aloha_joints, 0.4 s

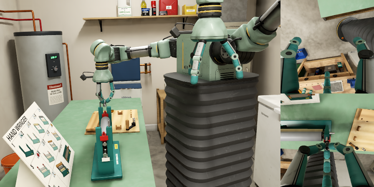R joints 82 40 -76 109 -137 124 -20, 470 -183 240, 0 0 -100, -71 -71 0, 11, tips 0 -14 146, 11 6 146, -12 6 146. L joints 5 125 6 118 -85 99 -94, 317 412 426, 0 0 -100, 0 -100 0, 142, tips 0 82 147, 71 -41 147, -71 -41 147. Torso joints 504. Base. Camera 747 994 539, -36 -91 -22, -93 37 -3
[0.079, 2.181, 0.106, 2.068, -1.477, 1.732, -1.637, 1.00, 0.000, 0.082, 0.147, 0.071, -0.041, 0.147, -0.071, -0.041, 0.147, 1.423, 0.693, -1.331, 1.909, -2.391, 2.171, -0.350, 0.08, 0.000, -0.014, 0.146, 0.011, 0.006, 0.146, -0.012, 0.006, 0.146, 0.504, 0.000, 0.000, 0.000]

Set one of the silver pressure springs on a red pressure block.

[0.080, 2.181, 0.106, 2.068, -1.477, 1.733, -1.637, 1.00, 0.000, 0.082, 0.147, 0.071, -0.041, 0.147, -0.071, -0.041, 0.147, 1.385, 0.693, -1.337, 1.909, -2.409, 2.138, -0.336, 0.00, 0.000, -0.010, 0.144, 0.005, 0.003, 0.143, -0.007, 0.003, 0.143, 0.504, 0.000, 0.000, 0.000]
